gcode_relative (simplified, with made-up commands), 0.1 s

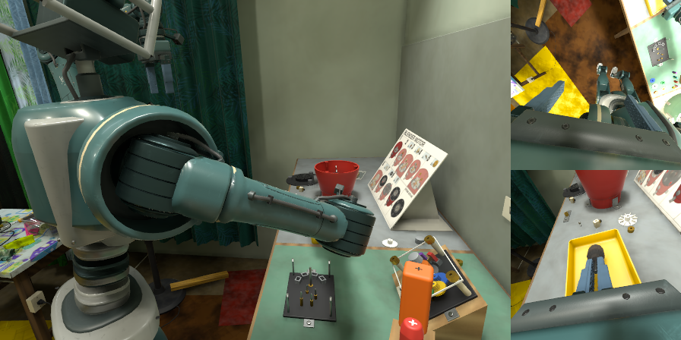R 642 -18 58, 58 62 -53, 73 -68 0, 8. L 247 252 523, 0 0 -100, 0 -100 0, 110. Base. Camera -67 -610 541, 55 77 -30, 80 -60 -8

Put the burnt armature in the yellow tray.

T1 G91 G1 X0.0 Y0.0 Z0.0 A0.0 B0.0 C0.0 S0.0
